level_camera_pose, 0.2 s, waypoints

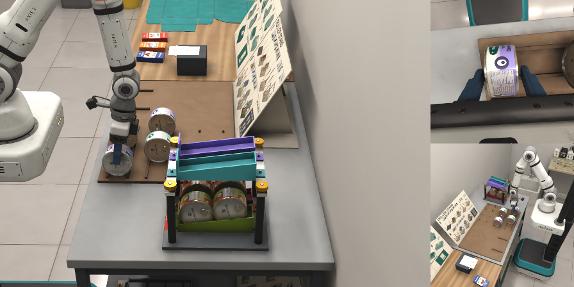R -265 972 1467, -17 99 -1, 1 1 100, 57. Base. Camera 1044, 0 54 84, 100 -1 0
R434743617483599499501501600057 B500500500

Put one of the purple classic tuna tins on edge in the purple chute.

R434744617483599499501501600057
